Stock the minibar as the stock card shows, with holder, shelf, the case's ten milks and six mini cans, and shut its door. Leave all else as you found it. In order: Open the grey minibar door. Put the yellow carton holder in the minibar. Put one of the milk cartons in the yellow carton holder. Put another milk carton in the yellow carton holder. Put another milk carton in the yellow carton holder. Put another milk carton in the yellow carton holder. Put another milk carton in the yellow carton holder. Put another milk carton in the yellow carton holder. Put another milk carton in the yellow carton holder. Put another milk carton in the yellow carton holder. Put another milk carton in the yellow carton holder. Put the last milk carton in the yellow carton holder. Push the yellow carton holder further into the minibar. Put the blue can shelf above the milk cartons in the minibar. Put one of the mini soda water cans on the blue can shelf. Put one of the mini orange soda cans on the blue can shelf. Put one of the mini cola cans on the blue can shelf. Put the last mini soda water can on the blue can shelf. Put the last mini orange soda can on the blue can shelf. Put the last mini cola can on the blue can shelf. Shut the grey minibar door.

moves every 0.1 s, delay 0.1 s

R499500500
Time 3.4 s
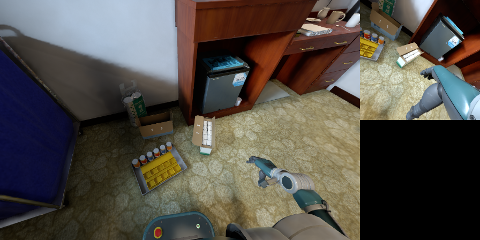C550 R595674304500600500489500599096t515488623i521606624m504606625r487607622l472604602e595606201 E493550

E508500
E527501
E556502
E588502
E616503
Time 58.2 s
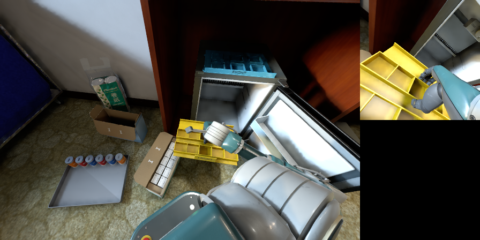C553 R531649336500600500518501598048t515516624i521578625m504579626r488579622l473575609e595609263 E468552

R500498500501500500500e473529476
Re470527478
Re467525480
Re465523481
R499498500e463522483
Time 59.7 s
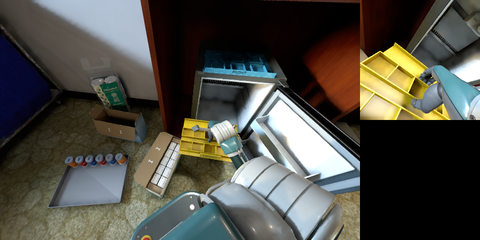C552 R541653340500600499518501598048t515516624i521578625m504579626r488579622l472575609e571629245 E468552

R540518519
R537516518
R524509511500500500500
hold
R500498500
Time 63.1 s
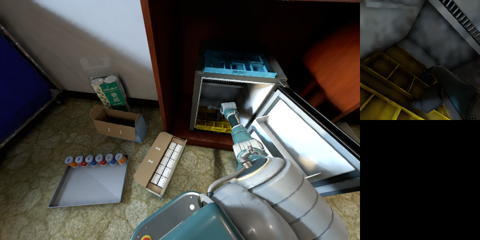C553 R569689401500600497517503598048t515516624i521578625m504579626r488579622l473575609e563619298 E468552

R499501499
hold
hold
R500500499t502531492i499483497m500491499r500496499
R500498500t500511499i500494500m500497500r500499500
Rt500499500i500501500m500501500r500501500l500501500
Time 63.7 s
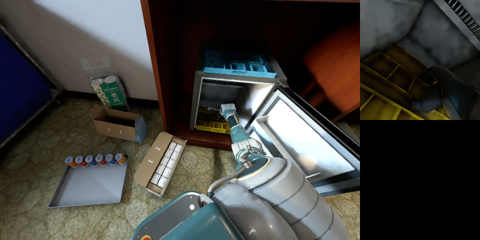C553 R570691401501600498517502598048t515515624i521578625m504579626r488579622l473575609e562619299 E468552

R500498500t500499500i500501500m500501500r500501500l500502500
Rt500499500i500502500m500502500r500502500l500503500
Rt500499500i500502500m500503500r500503500l500503500
Rt500495500i500506500m500506500r500506500l500507500
R500495499t500491499i500508499m500508499r500508500l500509500
R499480499t500494500i500505500m500505500r500505500
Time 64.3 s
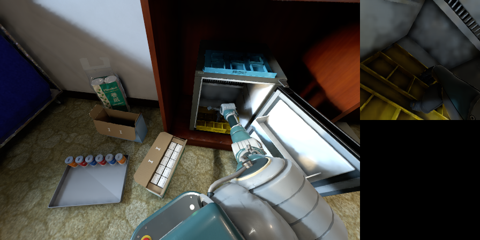C553 R570691401501600497517502598056t515511625i521582626m504583626r488583622l473579609e562619299 E468552

R498465495t500498500i500501500m500501500r500501500
R494462480l500502500
R488467463t500502500r500499500l500502500
R483470451
R481471446
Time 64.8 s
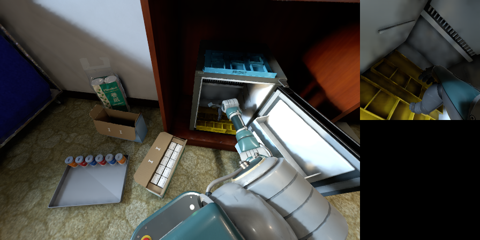C553 R567675393501600498517502598065t515506625i521586626m504587626r488587622l472588609e570622288 E468552

R481472444
R481472444
R480472444
R479474446
R475482453499501501500t500505500i500498500m500498499e501503470
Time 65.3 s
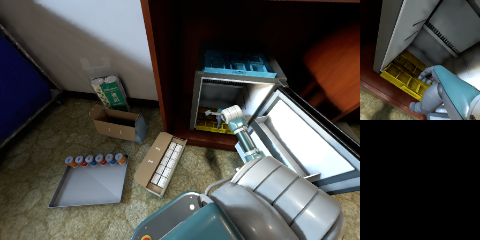C553 R557659365501600499518501598064t515507624i521586626m504587626r488587622l473589609e577625263 E468552

R469491463499504501500t500502500r500498500l500499500e492507480
R461504474498510501500t500504500i500496500m500495500r500495500l500496500e474516492
R454514485498517501500t500505500m500498500r500493500l500493500e457522501
R448522494498521501500t501518498i500491499m500495499e446524508
R445528500498521501500t500503500i500496500m500496500l500498500e441521512
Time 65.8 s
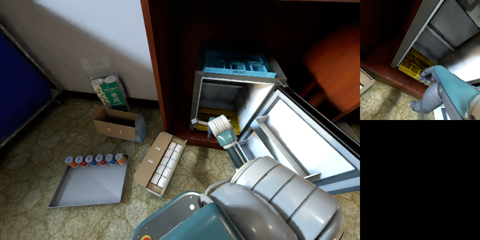C552 R538657347500600497532503595056t515511624i521583626m504583625r488582622l473584610e567632254 E468552

R442530502499521501500t500503500i500495500m500495500r500495500l500496500e450514518
R445527502499519501500t499500501i500496501m500496501r500495500e468506526
R467516501500512500500i500495500m500496500r500495500e486501520
R490505500500504500500i500496500m500495500r500496500l500496500
Rt500507499i500495499m500498500r500498500
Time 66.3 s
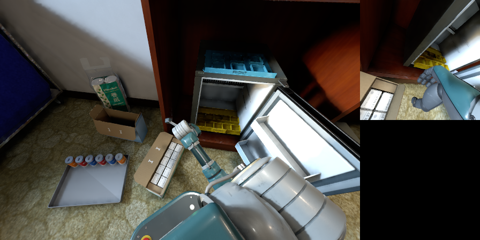C553 R512671348497600496563504578040t515520625i521575626m504577625r488575622l473578609e546638264 E468552

Rt501514497i500492498m500496499
Rt500499500i500501500m500499500
Ri500503501
R501500499
hold
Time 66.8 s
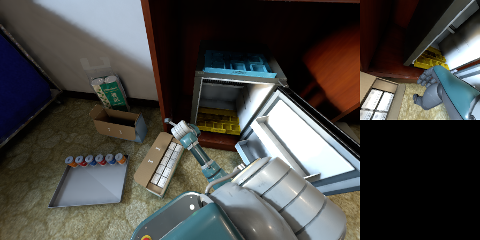C553 R512671348497600496563505578032t515525624i521571625m504573625r488573622l473575609e546638264 E468552

hold
hold
B500500501
B500500503
B500500505
B500499507
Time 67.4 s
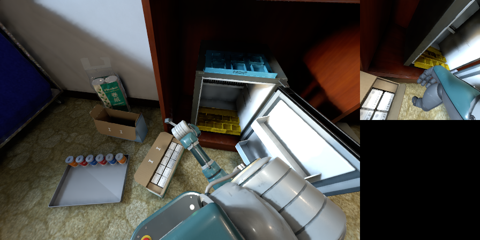C552 R512671348497600496562505578037t515521625i521573626m504573625r488573622l473575609e546638263 E468552

B500498509
B501497511
B501497513
B501497515
R500499500 B500496516
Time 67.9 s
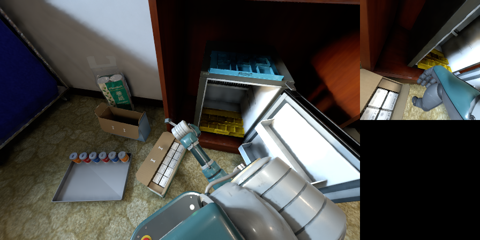C553 R512671348497600496562505578037t515521625i521573626m504573625r488573622l473575609e546638263 E468552

B500496516
B501496517
B501497517
B501497517
B500497515
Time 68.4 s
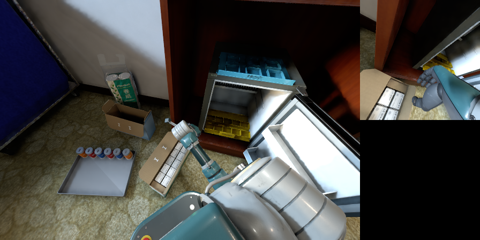C553 R512671348497600496562505578037t515521625i521573626m504573625r488573622l473575609e546638263 E468552

B500497514
B500497513
B501497512
B501498510
B500498507
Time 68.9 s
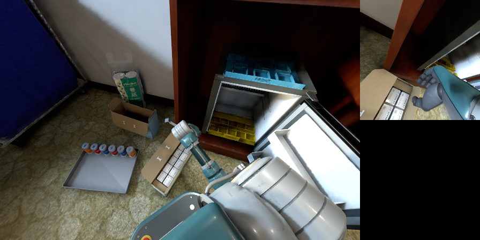C552 R512671348497600496562505578037t515521625i521573626m504573625r488573622l473575609e546638263 E468552

B500499505
hold
hold
B500500501
B500499503
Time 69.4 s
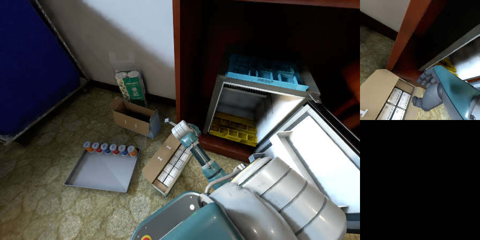C553 R512671348497600496562505578037t515521625i521573626m504573625r488573622l473575609e546638264 E468552

B500499504
B500499505
B500499506
B500498507
B501498508
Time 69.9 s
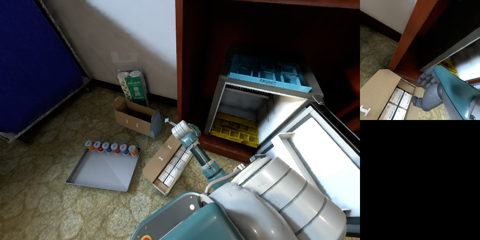C552 R512671348497600496562505578037t515521625i521573626m504573625r488573622l473575609e546638263 E468552

B501498508
B500498508
B500498508
B500499509
B500499508
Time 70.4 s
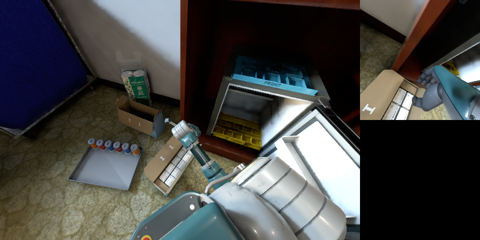C552 R512671348497600496562505578037t515521625i521573626m504573625r488573622l473575609e546638263 E468552

B500499507
B501498506
B501498506
B500499505
hold
